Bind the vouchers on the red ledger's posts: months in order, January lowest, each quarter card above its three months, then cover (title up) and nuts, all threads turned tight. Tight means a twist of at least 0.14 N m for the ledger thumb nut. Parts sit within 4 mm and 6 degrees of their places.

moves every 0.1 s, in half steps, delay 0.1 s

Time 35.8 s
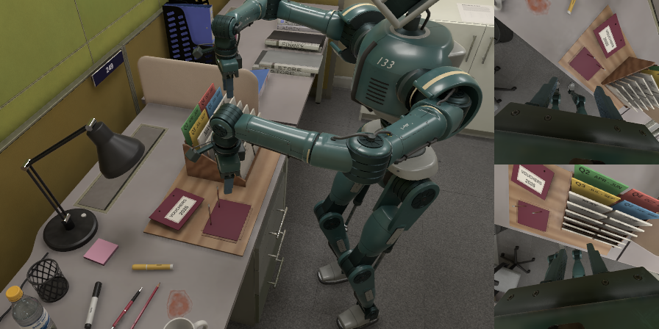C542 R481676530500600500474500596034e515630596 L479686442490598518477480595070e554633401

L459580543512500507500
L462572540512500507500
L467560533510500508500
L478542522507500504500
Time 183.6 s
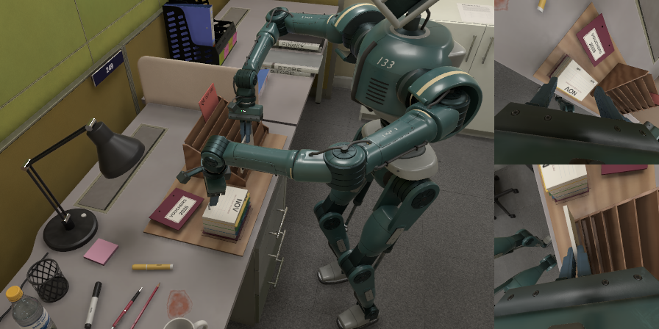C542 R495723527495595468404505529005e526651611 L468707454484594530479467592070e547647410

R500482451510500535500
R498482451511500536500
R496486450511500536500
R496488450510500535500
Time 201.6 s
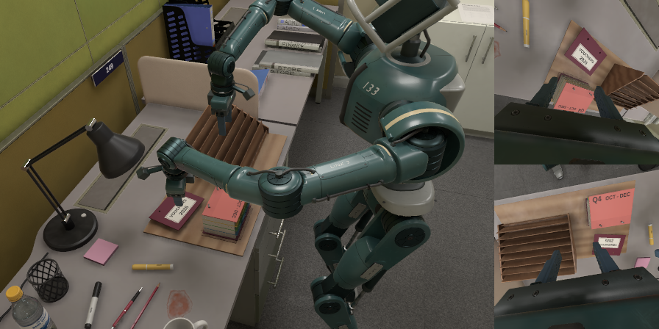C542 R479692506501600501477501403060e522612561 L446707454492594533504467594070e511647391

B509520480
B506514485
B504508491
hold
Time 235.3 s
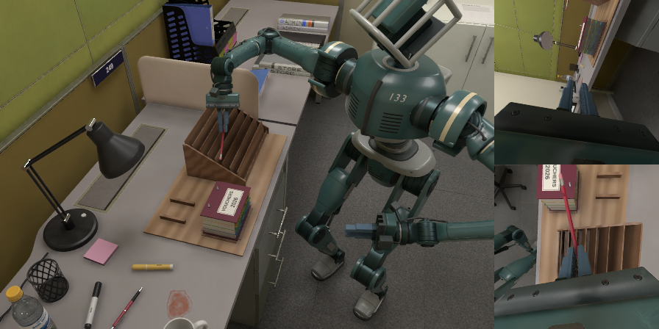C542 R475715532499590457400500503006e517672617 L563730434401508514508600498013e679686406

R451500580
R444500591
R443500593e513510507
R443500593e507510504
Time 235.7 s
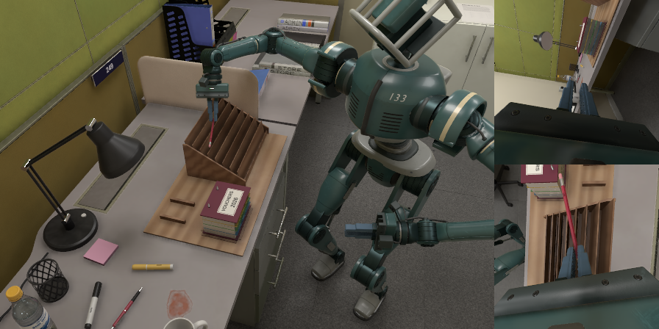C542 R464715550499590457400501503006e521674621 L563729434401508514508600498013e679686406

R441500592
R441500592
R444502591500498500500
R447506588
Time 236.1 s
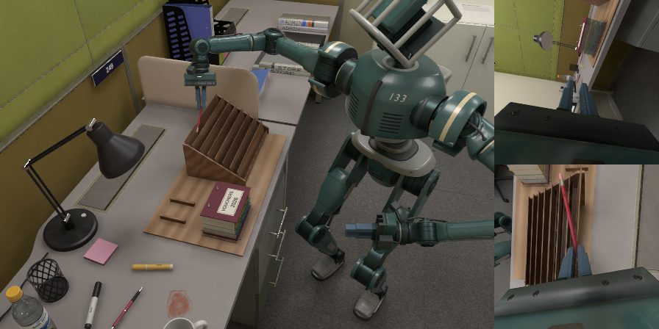C542 R452715569500590457400501503006e522675621 L563729434401508514508600498013e679686406

R451516578
R463536557
R477556535
R489574518
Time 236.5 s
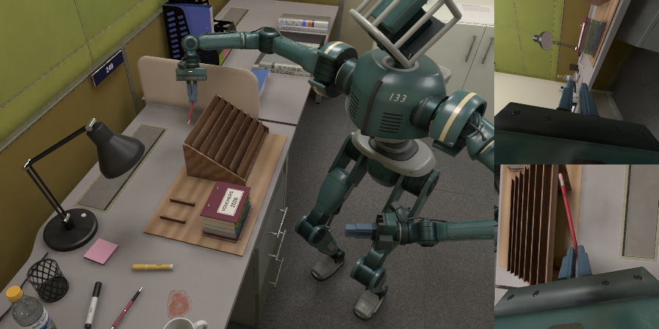C542 R443720584500590456400501502006e517672618 L563729434401508514508600498013e679686406

R497586505
R500588500501498502500
R500580500500494502500
R503560503500484500500
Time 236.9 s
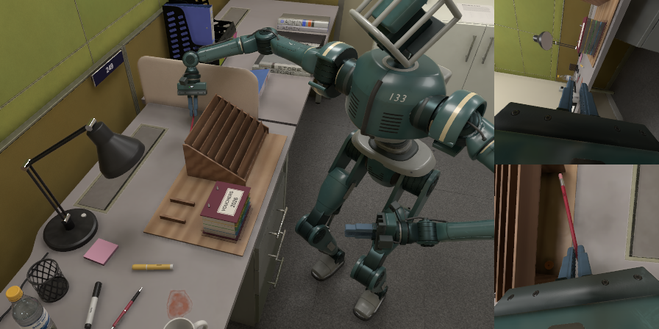C542 R442738586500590457400500501006e515672616 L563730434401508514508600498013e679686406

R506540508500474500500
R508526510500468500500
R507520512500464500500
R510518511500462500500
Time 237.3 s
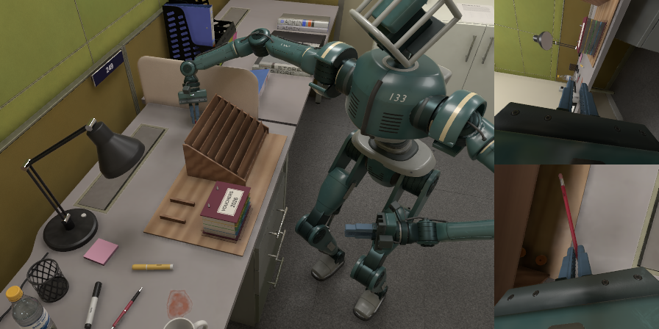C542 R444746587509590457402501481006e510671611 L563729434401508514508600498013e679686406

R510518511500462500500
R509518513500462500500
R507518512500464502500e477516469
R506514510500472500500e487516476
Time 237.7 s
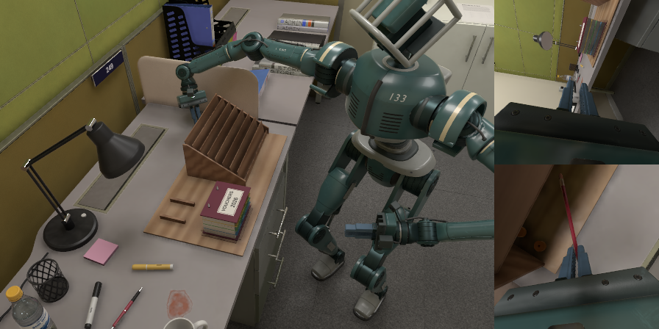C542 R445750590521590461411501454006e503671604 L563730434401508514508600498013e679686406

R504510507502480500500
hold
hold
hold
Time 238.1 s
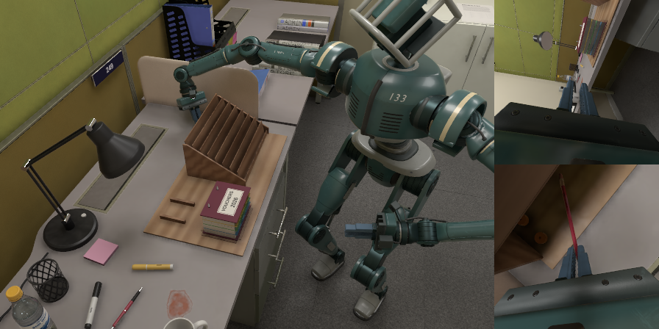C542 R446752591525590464417500444006e501674601 L563730434401508514508600498013e679686406

R503500503500494500500
R509502506500486500500
R515504512500476500500
R520504518500470500500
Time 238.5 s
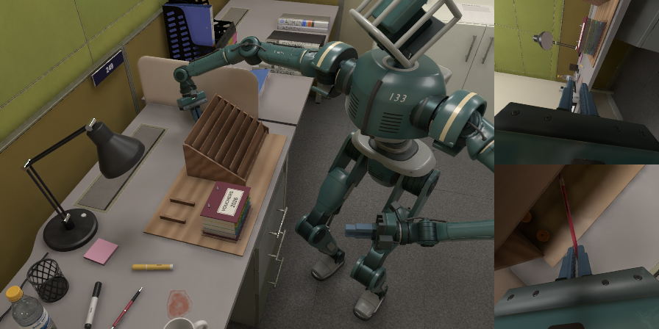C542 R447752592527590466422500438006e501674600 L563730434401508514508600498013e679686406

R524504520500466500500
R524504520500462500500
R524504520500462498500
R524506520500462498500
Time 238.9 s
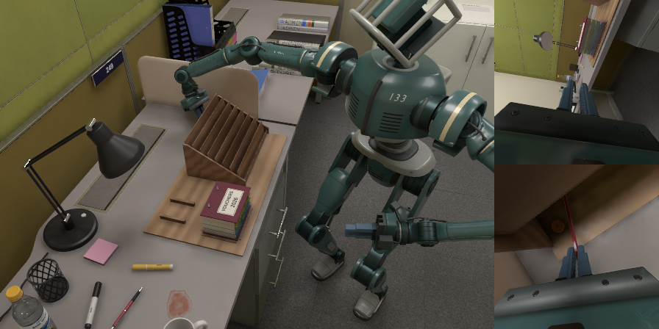C542 R452753597535590474440500420006e501674601 L563729434401508514508600498013e679686406

R524506520500462500500
R522506520500464500500
R517508515500472500500
R514512512500480500500
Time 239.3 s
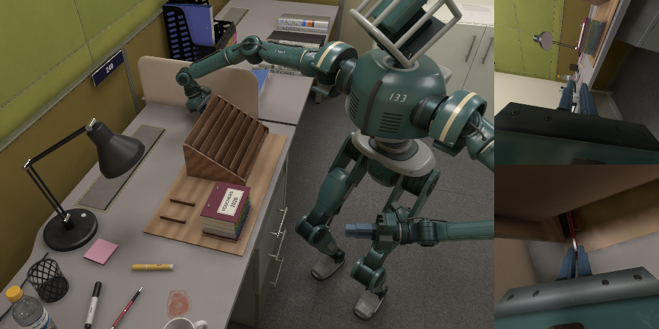C542 R457754601541590484464500407006e502674602 L563729434401508514508600498013e679686406

R508516508500488500500
R503518503
R499512498
R498504493500502500500
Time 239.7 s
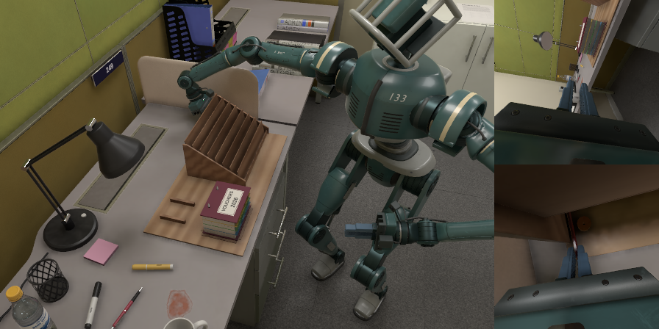C542 R459758602543590488471500404006e502674602 L563730434401508514508600498013e679686406

R495500486500506500500
R493500480498506501500
R491500477498508501500
R492500475500508500500
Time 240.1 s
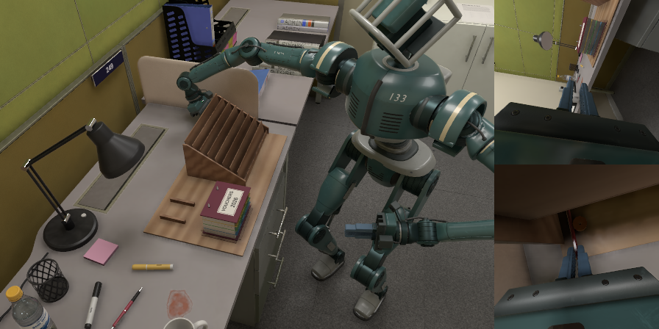C542 R457758599542590485468499405006e501675601 L563730434401508514508600498013e679686406

R493500471500510500500
R491500471498510500500
R488498472498512500500
R489500470500516500500
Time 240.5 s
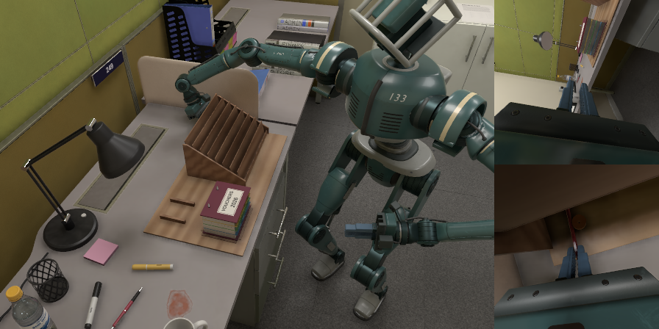C542 R455758593541590482461499408006e500675600 L563729434401508514508600498013e679686406

R489500470500518500500
R488500472500520500500
R488500474502522499500
R488500474502524499500
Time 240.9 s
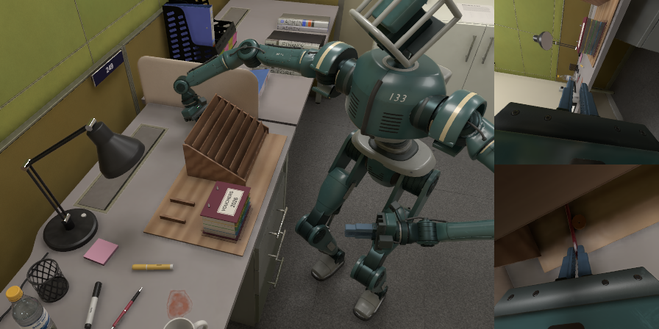C542 R453758587538590477448499414006e500675598 L563730434401508514508600498013e679686406

R487500476505528497500
R489500479505532495500
R488500481506534493500
R492500483506536493500
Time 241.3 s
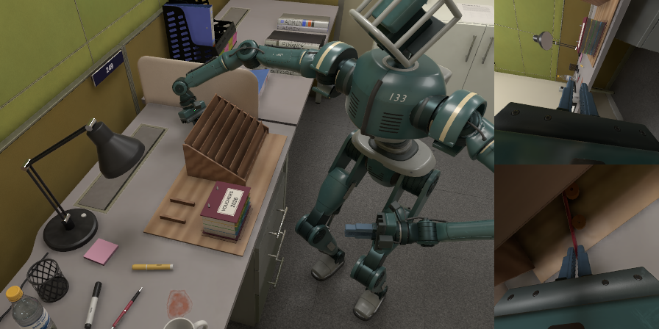C542 R450758582535590472431504428006e499676597 L563730434401508514508600498013e679686406

R495500486506536493500
R496500491506536491500
R498500493506534491500
R499500496504534491500
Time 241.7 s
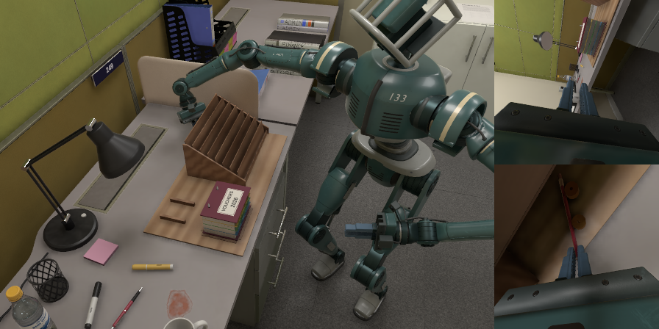C542 R449758579532589468415512449006e499676597 L563729434401508514508600498013e679686406

R500500498502536490500
R502500499503534488500
R506500500503534488500
R506500501502532490500
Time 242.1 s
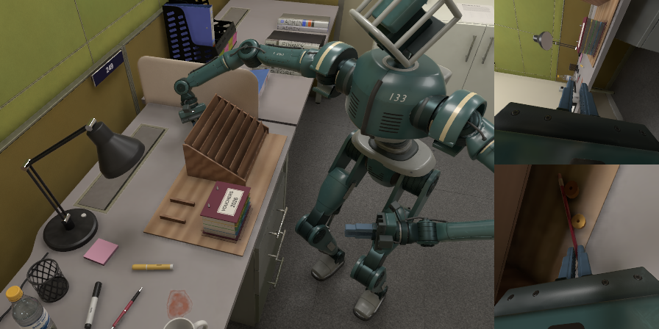C542 R450758579530588462406520473006e500676599 L563730434401508514508600498013e679686406

R505500503502530490500
R504500501502524492500
R502500500501516496500
R502498500501510496500
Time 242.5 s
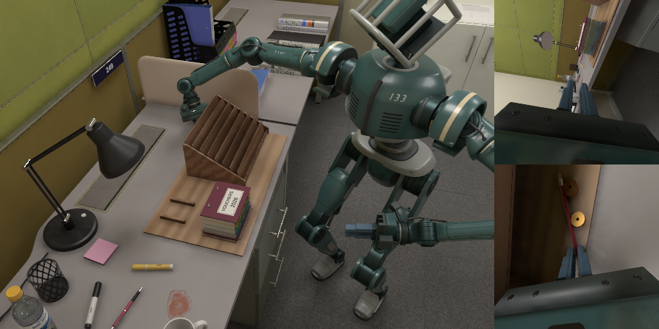C542 R451758579527587458404526493006e502675602 L563730434401508514508600498013e679686406

R500490502500504498500
R495478503
R484462504500500506500
R473452508499502512500
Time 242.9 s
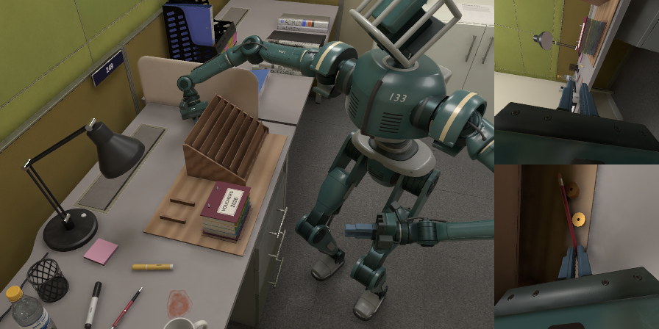C542 R450755580526587458404527496006e503674603 L563730434401508514508600498013e679686406

R468456511499506520500
R468462511499508529500
R473456508501508529500
R478444505500506525500
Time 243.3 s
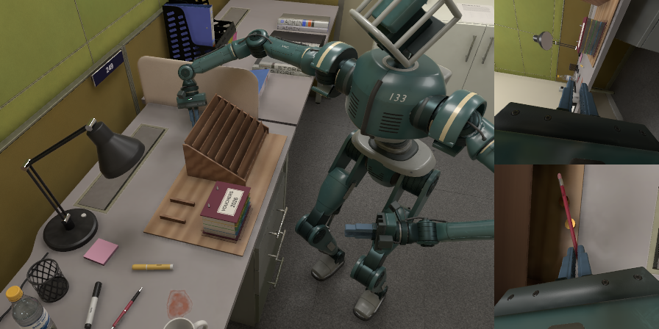C542 R443746581509590457400510500006e508671609 L563730434401508514508600498013e679686406

R485426502500504515500e532496527
R493412502500502506500e524500519
R498404501e516500510
R500408500e507498504
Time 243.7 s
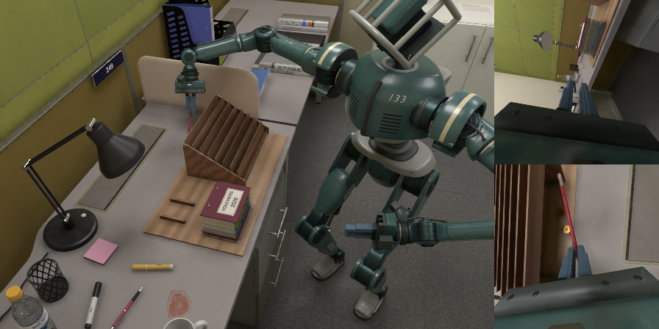C542 R441729582499590457400500502006e514669616 L563730434401508514508600498013e679686406

R500428500e502498499
R500452500
R500478500
hold
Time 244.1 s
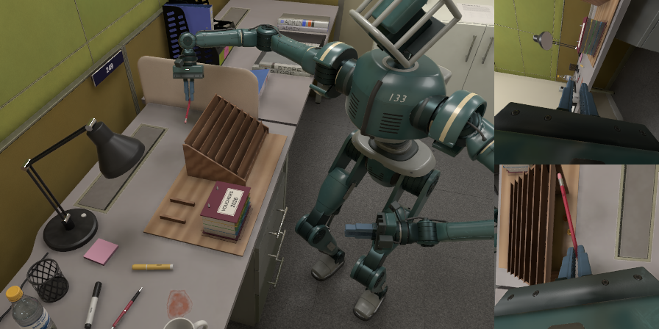C542 R441715582499590457400500502006e515669616 L563729434401508514508600498013e679686406

hold
hold
hold
R500502498
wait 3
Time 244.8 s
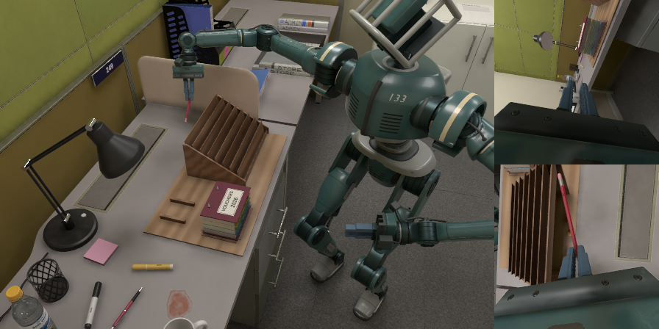C542 R441715582500590457400501502006e515669616 L563730434401508514508600498013e679686406

B504502502
B514508509
B528515519
R498500493500500500500 B540522528
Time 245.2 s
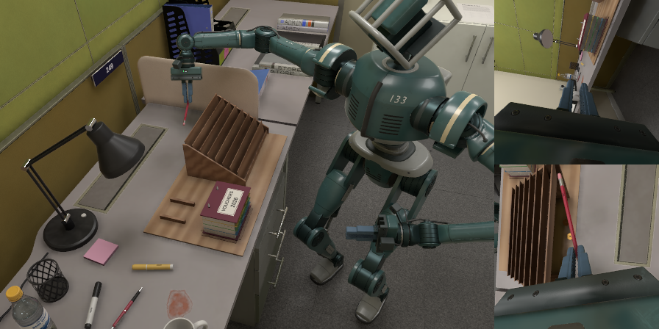C542 R439715575500590457400500500006e514669613 L564729430401508512508600498013e679686404

B547526532
B548527533
B543524530
B534519524
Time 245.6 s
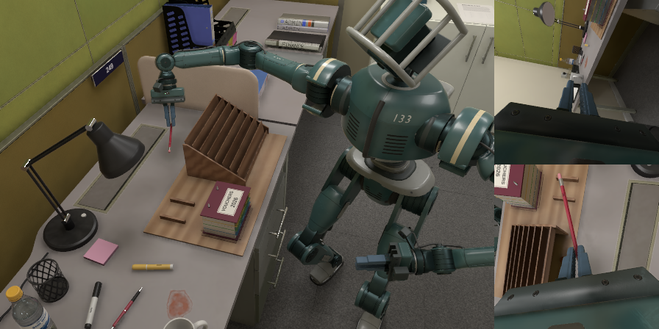C542 R427715536504590457400501491006e499669583 L566730403400508503508600499013e683686390

B521512515
B508505506
hold
hold
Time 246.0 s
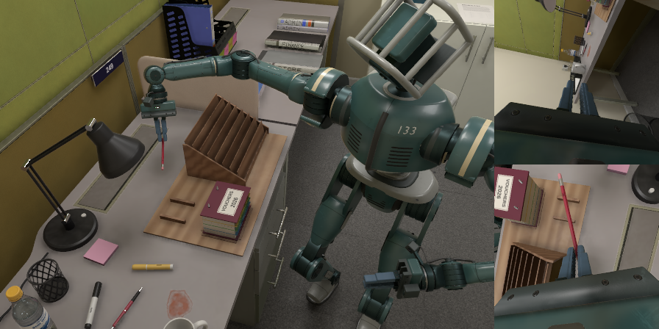C542 R424715520506590457401501487006e493669566 L568730393400508499508600500013e686686382

hold
hold
hold
R507504483500502500500
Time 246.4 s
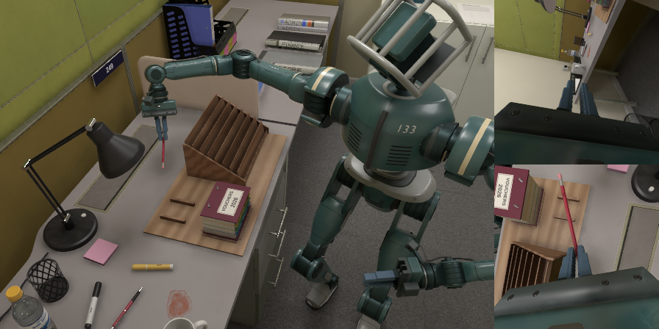C542 R425715521506590457401500487006e493669566 L568729393400508499508600499013e686686383

R516508463500504500500
R527512435500506500500
R534516414500510500500
R541520402500510500500
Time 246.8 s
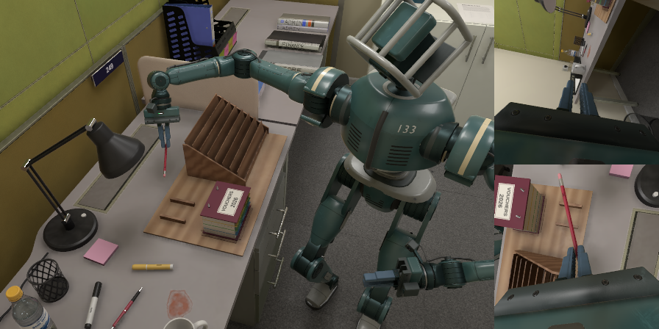C542 R429717511504590457400500491006e494669567 L568729393400508499508600499013e686686383

R542520400500510500500
R538520399500512500500
R534520399500512500500
R527520399498512499500
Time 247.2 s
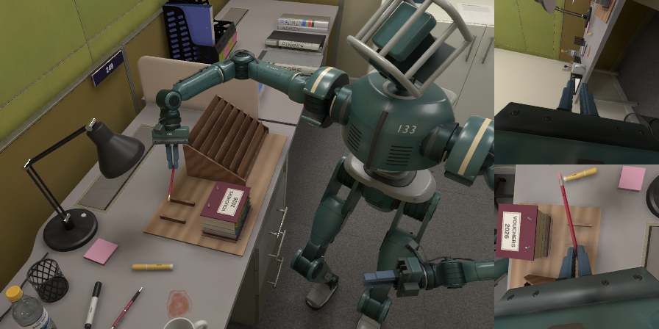C542 R437722490500590457400500500006e492669565 L568730393400508499508600499013e686686383

R524520397498512499500
R518522395500512500500
R512522394500512500500
R503524395500512500500
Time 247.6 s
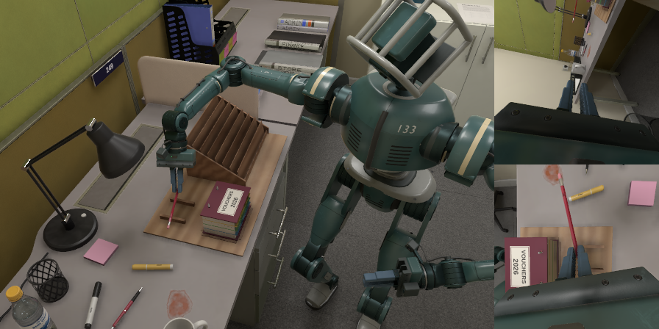C542 R442727467497590458400500508006e485669555 L568729393400508499508600499013e686686383

R496524396500514500500e461500418
R490524394500514500500
R483522395499514502500
R480526398500514500500
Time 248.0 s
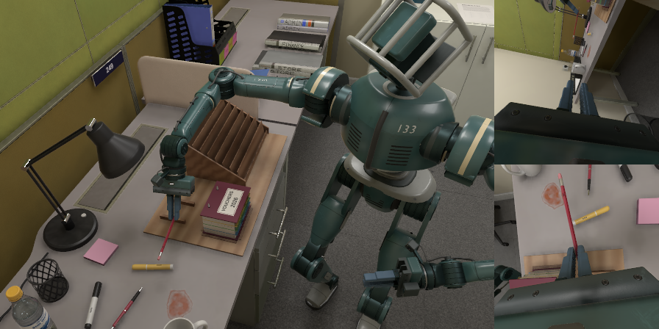C542 R441732444493591458402500518006e477670537 L568729393400508499508600499013e686686383

R474526398500514500500
R468526400499514502500
R463526402499514502500e502514386
R463530408500514500500e513518382
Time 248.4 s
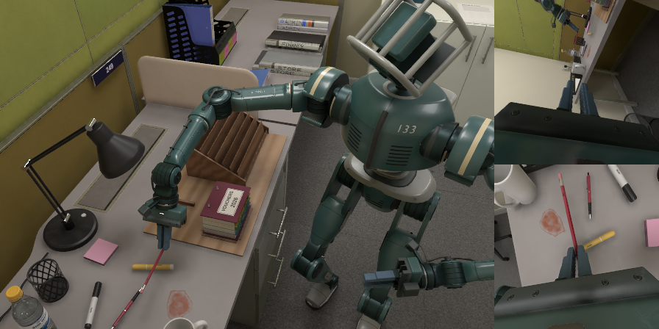C542 R435738422488591459404500528006e473674514 L568730393400508499508600499013e686686383

R465536418500512500500e523526384
R476554444499508502500e526536413
R485568470499504502500e525542441
R491572490e522542464
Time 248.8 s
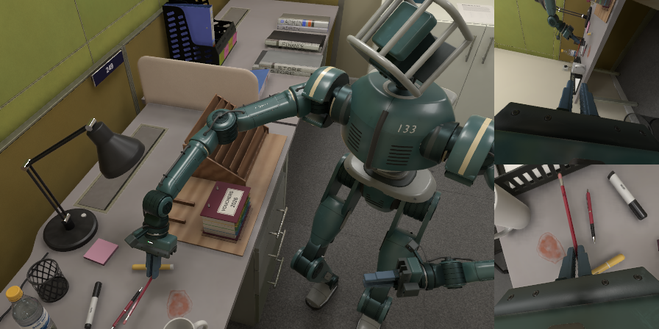C542 R429747407485591460406500535006e478679491 L568730393400508499508600500013e686686383

R496568498e519538475
R497552501e516528483
R499534502
R499516502
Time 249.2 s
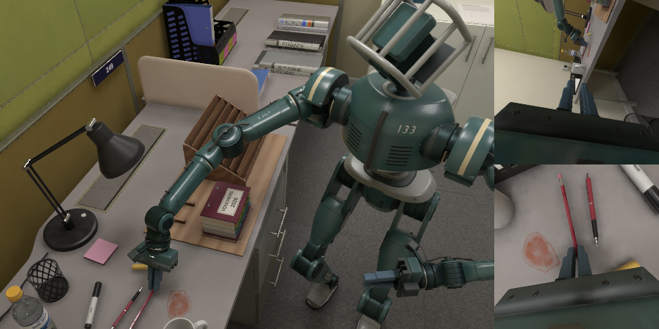C542 R428760407485591460406500535006e482687484 L568730393400508499508600499013e686686383

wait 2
R500500500
hold
R500506500
R500510500
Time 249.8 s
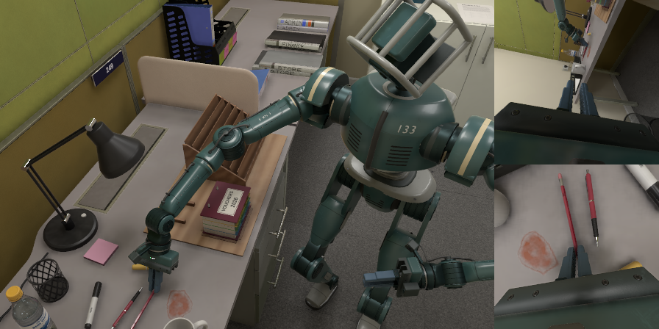C542 R428761407485590460406500535006e482688483 L568730393400508499508600499013e686686383

R500508500500502500500
hold
R500502500500500500500
R500502500500500500511
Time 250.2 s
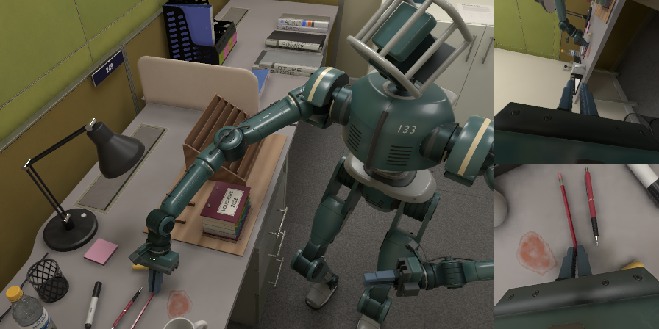C542 R428762407484590460407500536006e483689483 L568729393400508499508600499013e686686383

hold
hold
hold
hold
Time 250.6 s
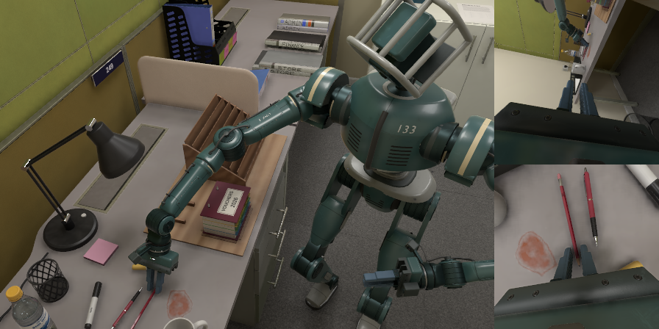C542 R428762407484590460407500536017e483689483 L568729393400508499508600499013e686686383

hold
hold
R501490498
R501474503
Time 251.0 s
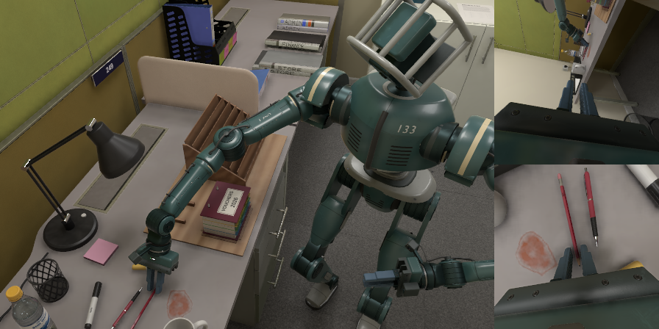C542 R428762407484590460407500536017e483689483 L568730393400508499508600499013e686686383

R504454517500496500500
R516446535503488499521
R530446558504480500500
R542450576505474498500e470456607
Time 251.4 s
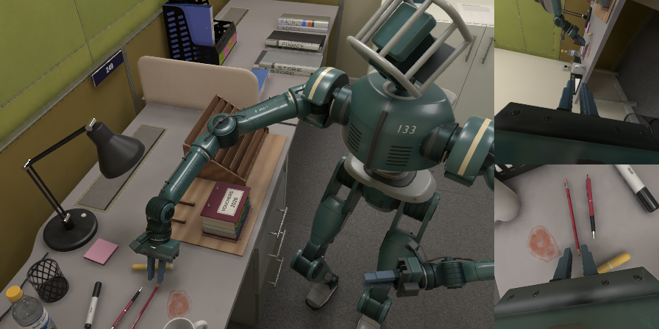C542 R430752412487591461405499531023e478684492 L568729393400508499508600499013e686686383

R548450587505472498500
R550452588508470497500
R549452590507468499500
R547454589507468499500
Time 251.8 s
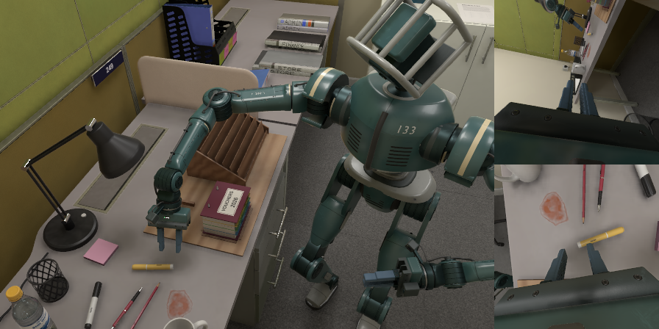C542 R440742430496593463401499510038e473675515 L568729393400508499508600499013e686686383

R544454590507470499500
R539458592507470499500
R534460595507468499500e522480583
R530464599507468499500
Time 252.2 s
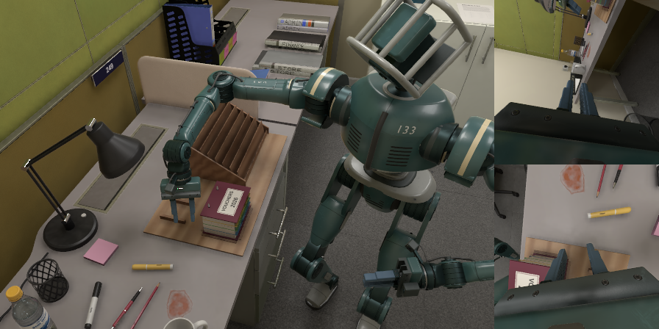C542 R449732450503594467401499488038e476672534 L568729393400508499508600499013e686686383

R525466601506468500500
R519470604506468500500
R511472607508468501500
R509476608508468501500
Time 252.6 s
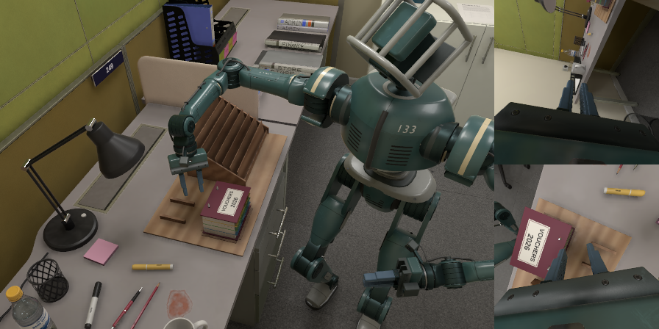C542 R455725472510596473406500466038e483669551 L568730393400508499508600499013e686686383

R506476609506468502500
R505478606506468502500
R502480607506468502500
R499482610507468503500e543506546
